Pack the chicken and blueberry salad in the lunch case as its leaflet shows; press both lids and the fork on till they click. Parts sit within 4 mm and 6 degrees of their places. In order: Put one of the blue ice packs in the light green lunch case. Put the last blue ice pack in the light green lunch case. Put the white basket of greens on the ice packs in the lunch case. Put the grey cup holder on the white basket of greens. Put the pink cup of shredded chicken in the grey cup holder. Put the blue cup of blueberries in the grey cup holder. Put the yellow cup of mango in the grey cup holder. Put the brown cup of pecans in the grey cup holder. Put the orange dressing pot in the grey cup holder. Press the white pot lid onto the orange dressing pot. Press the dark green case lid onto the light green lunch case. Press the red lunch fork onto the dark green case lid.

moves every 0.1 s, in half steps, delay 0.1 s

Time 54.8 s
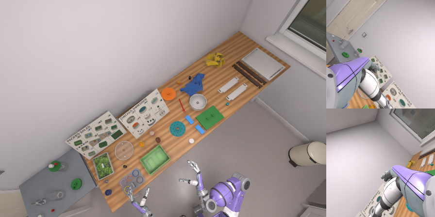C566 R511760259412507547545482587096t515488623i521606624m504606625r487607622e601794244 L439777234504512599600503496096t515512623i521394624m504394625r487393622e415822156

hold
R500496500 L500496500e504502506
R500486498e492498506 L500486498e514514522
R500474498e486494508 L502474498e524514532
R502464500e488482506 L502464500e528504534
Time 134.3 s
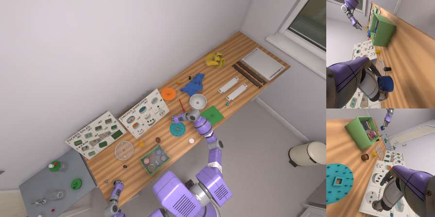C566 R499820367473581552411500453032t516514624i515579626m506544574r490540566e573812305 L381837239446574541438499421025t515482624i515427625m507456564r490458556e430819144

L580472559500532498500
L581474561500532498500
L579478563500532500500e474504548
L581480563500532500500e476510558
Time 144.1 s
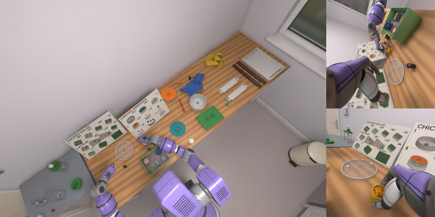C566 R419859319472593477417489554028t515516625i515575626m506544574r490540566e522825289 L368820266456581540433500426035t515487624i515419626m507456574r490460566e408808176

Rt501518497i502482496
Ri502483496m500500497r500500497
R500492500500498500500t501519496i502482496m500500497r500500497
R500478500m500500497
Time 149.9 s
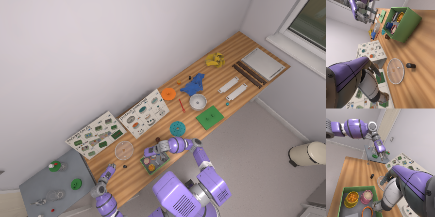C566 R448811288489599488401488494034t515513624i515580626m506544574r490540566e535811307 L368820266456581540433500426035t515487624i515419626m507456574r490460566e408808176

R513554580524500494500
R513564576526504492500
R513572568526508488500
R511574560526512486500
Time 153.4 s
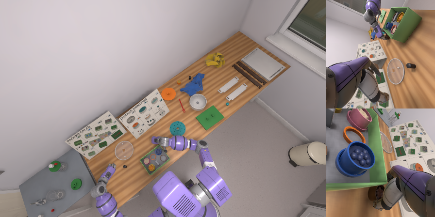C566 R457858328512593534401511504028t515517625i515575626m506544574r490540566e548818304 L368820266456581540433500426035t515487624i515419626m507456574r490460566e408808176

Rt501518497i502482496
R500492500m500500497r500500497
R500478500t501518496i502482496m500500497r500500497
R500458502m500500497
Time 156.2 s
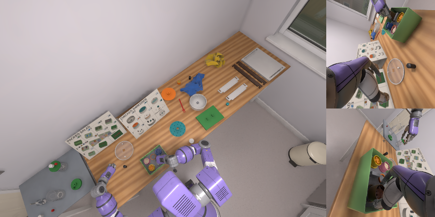C566 R470840286505593535402511486026t515518624i515573625m506545563r490543556e552819304 L368820266456581540433500426035t515487624i515419626m507456574r490460566e408808176

R500518500
R500512500
R500506500
hold
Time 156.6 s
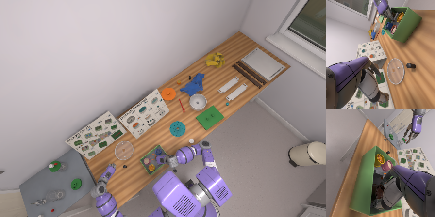C566 R469843287505593536402511486026t515518624i515573625m506545563r490543556e554821302 L368820266456581540433500426035t515487624i515419626m507456574r490460566e408808176

hold
R500504500t501509499i501491499
Rt501500500i501500500
Rt500499500i500501500
R500502500t500499500i500502500
Rt500498500i500502500
Rt500498500i500502500
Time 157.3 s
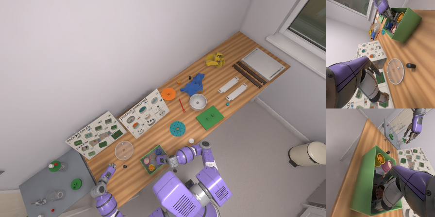C566 R469844286505593535402511486030t515515624i515576625m506545563r490543556e554821302 L368820266456581540433500426035t515487624i515419626m507456574r490460566e408809176

Rt500496500i500505500m500499504r500498504
Rm500499507r500499505
Rt501498500m500498507r500499506
R500496500m500500506r500499506
R500484500m500500504
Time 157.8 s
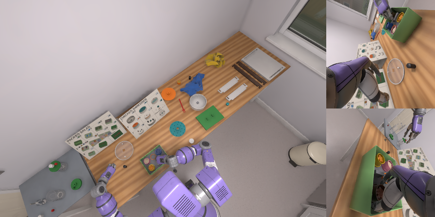C566 R469843286505593535402511486035t515512624i515581625m506543570r490542561e554821302 L368820266456581540433500426035t515487624i515419626m507456574r490460566e408808176

R502468504m500501503r500499503
R508452520502494502500
R516442538504490504500m500500501r500500501
R525440560506488504500
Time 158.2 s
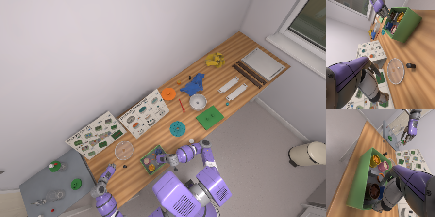C566 R470835289503593537402510483035t515512624i515581625m506544574r490540565e554818304 L368820266456581540433500426035t515487624i515419626m507456574r490460566e408808176

R529448572506486504500
R533454584506486506500
R535462584506486506500
R535466586506488504500
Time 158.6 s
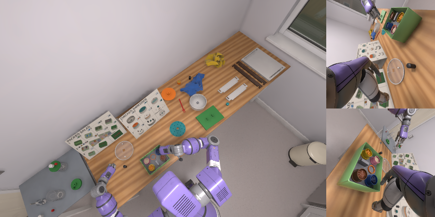C566 R477825305495591541404507474035t515512624i515581625m506544574r490540566e565808310 L368820266456581540433500426035t515487624i515419626m507456574r490460566e408808176

R535468588506488504500
R535472590506486506500
R537476590506486506500
R537478590506486506500
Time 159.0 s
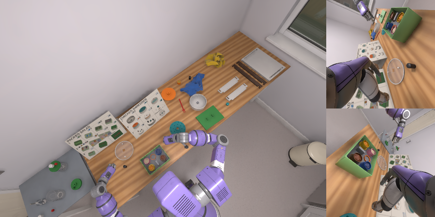C566 R484818325488589544407504464035t515512624i515581625m506544574r490540566e579799310 L368820266456581540433500426035t515487624i515419626m507456574r490460566e408809176

R535478588506486506500
R537480592506486504500
R537482592506488504500
R537484592506488506500
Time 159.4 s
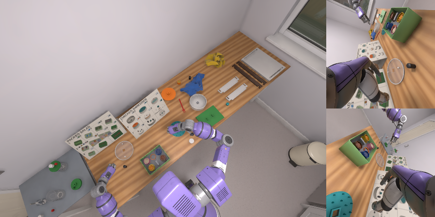C566 R492813344480587545411502455035t515512624i515581625m506544574r490540566e585794309 L368820266456581540433500426035t515487624i515419626m507456574r490460566e408808176

R537486592506486506500
R537488592508486504500
R537490592508486504500
R533492586506488504500
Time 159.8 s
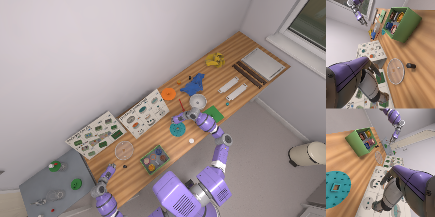C566 R499810364471584546416501446035t515512624i515581625m506544574r490540566e583793311 L368820266456581540433500426035t515487624i515419626m507456574r490460566e408808176

R531494580506490504500
R525498564506492502500
R520500546504494500500
R510500526
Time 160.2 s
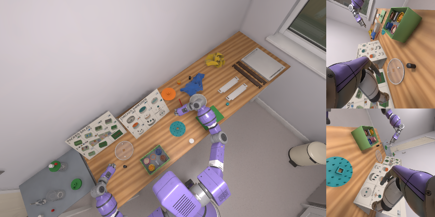C566 R505809379465581546420500440035t515512624i515581625m506544574r490540566e575791314 L368820266456581540433500426035t515487624i515419626m507456574r490460566e408808176

R504500508502500500500
R500500500
hold
hold
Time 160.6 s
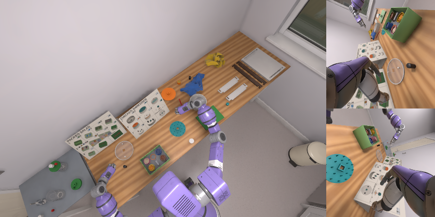C566 R506809382464581547421500439035t515512624i515581625m506544574r490540566e573790315 L368820266456581540433500426035t515487624i515419626m507456574r490460566e408808176

B500499500
B501497499
B502494498
B503492497
B504490497
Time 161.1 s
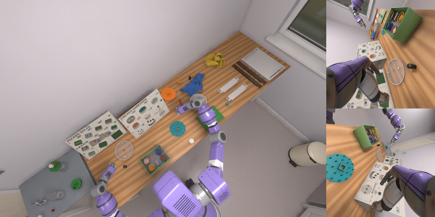C566 R507809382465581547420500440035t515512624i515581625m506544574r490540566e574790316 L369820267456581540433500426035t515487624i515419626m507456574r490460566e409808177

B505487497
B506485496
B506482495
B507480494
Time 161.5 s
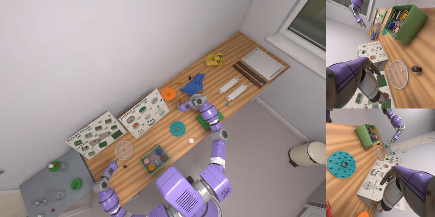C566 R512809387465581548420500440035t515512624i515581625m506544574r490540566e578790321 L372820274457581540432500427035t515487624i515419626m507456574r490460566e411808183

B508479494
B508477493
B509475493
B510473492
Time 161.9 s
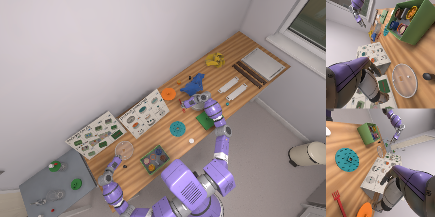C566 R521809396466581548419500442035t515512624i515581625m506544574r490540566e586790328 L379820285457581541431500428035t515487624i515419626m507456574r490460566e416808193

B511471492
B511469491
B511467491
B512466490
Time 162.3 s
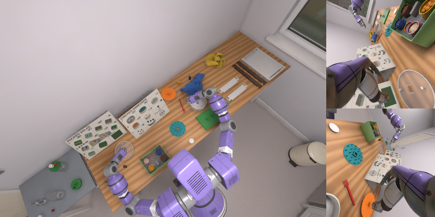C566 R532809407467581549417500444035t515512624i515581625m506544574r490540566e595790337 L388820299458581542429500430035t515487624i515419626m507456574r490460566e423808207

B512466490
B513464490
B514463489
B514463489
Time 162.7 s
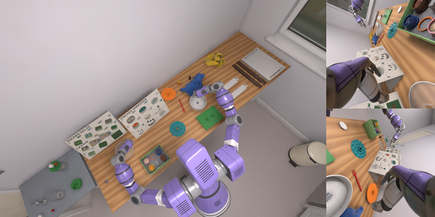C566 R547809419469581550416500446035t515512624i515581625m506544574r490540566e608790348 L400820316460581543427500432035t515487624i515419626m507456574r490460566e432808223

B514461489
B514460489
B514459488
B514460488
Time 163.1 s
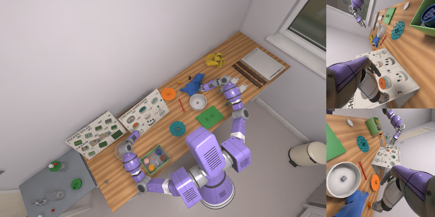C566 R564809433470581551414500449035t515512624i515581625m506544574r490540566e623790360 L413820335461581545425500434035t515487624i515419626m507456574r490460566e442808241

B515459488
B515459488
B514460489
B514459489
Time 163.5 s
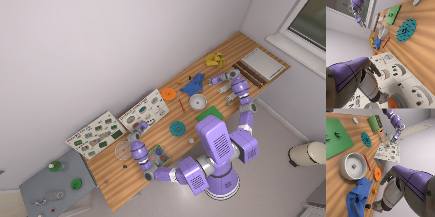C566 R582809448472581552412500452035t515512624i515581625m506544574r490540566e638790372 L428820355463581546422500437035t515487624i515419626m507456574r490460566e454808259

B515458488
B515459488
B515460488
B514461489
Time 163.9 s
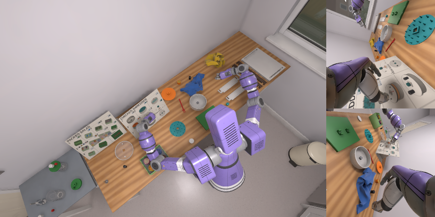C566 R601809461474581553410500455035t515512624i515581625m506544574r490540566e654790383 L444820373464581547420500440035t515487624i515419626m507456574r490460566e466808277

B514461489
B513462489
B513464489
B512466490
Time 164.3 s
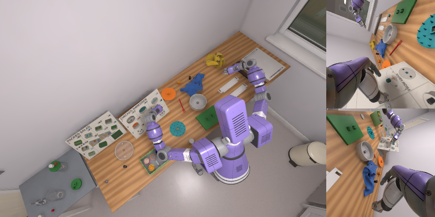C566 R619809473476581554409500458035t515512624i515581625m506544574r490540566e670790393 L459820391466581548418500442035t515487624i515419626m507456574r490460566e478808294

B512467491
B512468491
B511469491
B511470491
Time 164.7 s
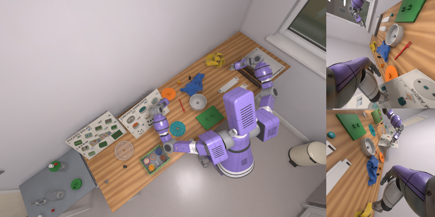C566 R635809483477581554408500461035t515512624i515581625m506544574r490540566e683790402 L473820405467581549417500445035t515487624i515419626m507456574r490460566e489808308

B510472492
B509474493
B508477493
B508478494
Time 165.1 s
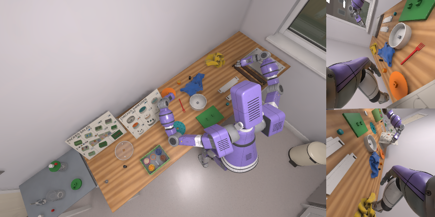C566 R649809491478581555407500463035t515512624i515581625m506544574r490540566e695790409 L485820417469581550415500447035t515487624i515419626m507456574r490460566e499808319

B507480494
B506483495
B506485495
B505487496
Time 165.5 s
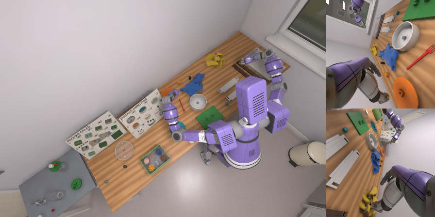C566 R659809496479581555406500465035t515512624i515581625m506544574r490540566e704790413 L494820426469581551414500448035t515487624i515419626m507456574r490460566e506808328

B504489497
B503491498
B503493498
hold
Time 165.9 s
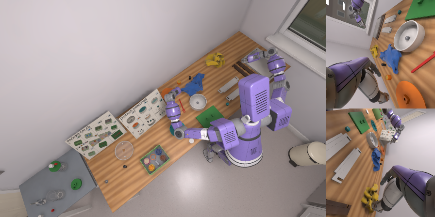C566 R665809499480581555406500466035t515512624i515581625m506544574r490540566e709790416 L498820430470581551414500449035t515487624i515419626m507456574r490460566e510808332

hold
hold
hold
hold
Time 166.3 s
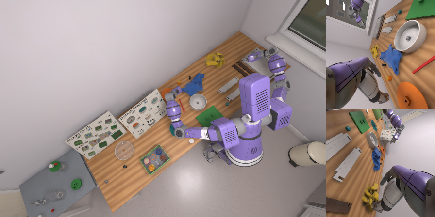C566 R665809500480581556406500466035t515512624i515581625m506544574r490540566e709790417 L499820431470581551414500449035t515487624i515419626m507456574r490460566e510808333

hold
L506508516500494502500t500502500i500498500
L510518534500488502500
L518528552500484504500
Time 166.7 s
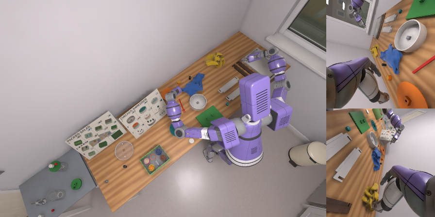C566 R666809500480581556406500466035t515512624i515581625m506544574r490540566e709790417 L499821432469580551415500448035t515488624i515419626m507456574r490460566e511809334

L523534568500480506500
L525536580502474508500
L527540584502472508500
L529542586502472508500
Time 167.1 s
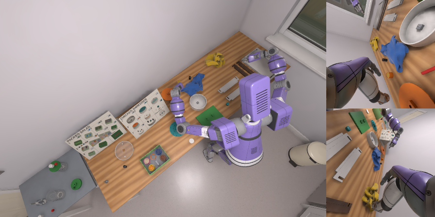C566 R666809500480581556406500466035t515512624i515581625m506544574r490540566e709790417 L503828446459579545423497436037t515489624i515417626m507456574r490460566e515812344

L529544586502472508500
L529546586502472508500
L527546582502472508500
L525548578502474508500
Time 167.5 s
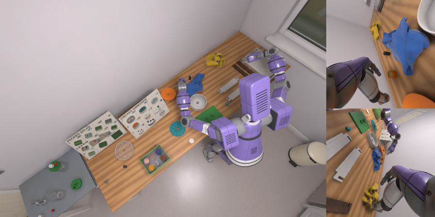C566 R666809500480581556406500466035t515512624i515581625m506544574r490540566e709790417 L509837464447577536438493422037t515489624i515417626m507456574r490460566e526815359

L521546568502476508500
L518540554502482506500
L514530540502486506500
L506516520
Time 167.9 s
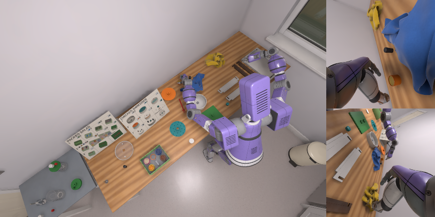C566 R666809500480581556406500466035t515512624i515581625m506544574r490540566e709790417 L513846478438574526453491412037t515489624i515417626m507456574r490460566e538813373

hold
hold
hold
hold
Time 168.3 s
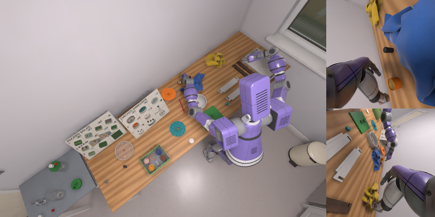C566 R666809500480581556406500466035t515512624i515581625m506544574r490540566e709790416 L514848481436573524456491411037t515489624i515417626m507456574r490460566e541812375

hold
L498510500
L496520502
L494530502
L492534502500498500500
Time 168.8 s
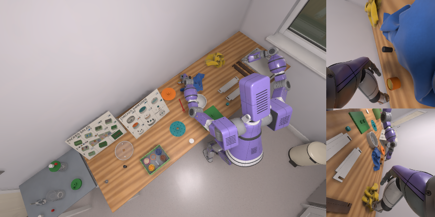C566 R666809500480581556406500466035t515512624i515581625m506544574r490540566e709790417 L513850481436573524456491411037t515489624i515417626m507456574r490460566e541812375

L492534502
L494530504
L494524504
L496516502
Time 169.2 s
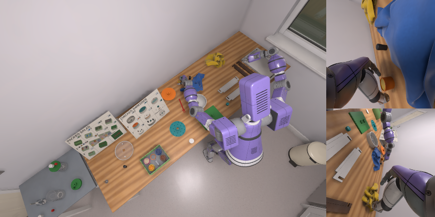C566 R666809500480581556406500466035t515512624i515581625m506544574r490540566e709790417 L512857481435573524457491410037t515489624i515417626m507456574r490460566e543812377

L498510500
hold
hold
hold
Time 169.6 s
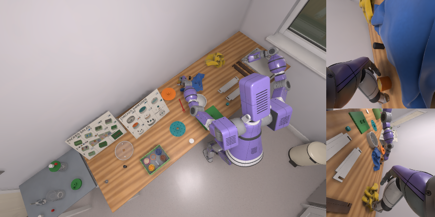C566 R666809500480581556406500466035t515512624i515581625m506544574r490540566e709790417 L511860482435573524457491410037t515489624i515417626m507456574r490460566e544811378

Lt500495500i500505500
hold
Lt500495500i500505500
Lt500496500i500505500
Lt500496500i500505500
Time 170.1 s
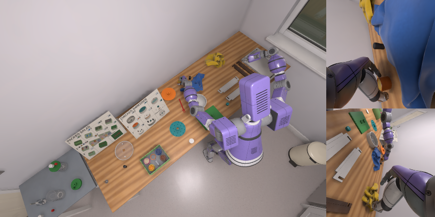C566 R666809500480581556406500466035t515512624i515581625m506544574r490540566e709790417 L511860482435573524457491410030t515484624i515422626m507456574r490460566e544812378

Li500505500
Lt500496500i500505500
Lt500496500i500505500
Lt500496500i500506500
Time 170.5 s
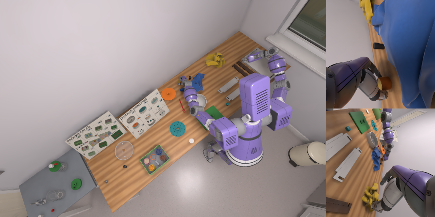C566 R666809500480581556406500466035t515512624i515581625m506544574r490540566e709790417 L511860482435573524457491410023t515480625i515428626m507456574r490460566e544812378

Lt500498499i500503499
Lt501491498i501509498m500500498r500500498
Lt501484497i502515496m500500497r500500497
L500492500t501482496i502517495
L500478500t501482496i502517495m500500497r500500497
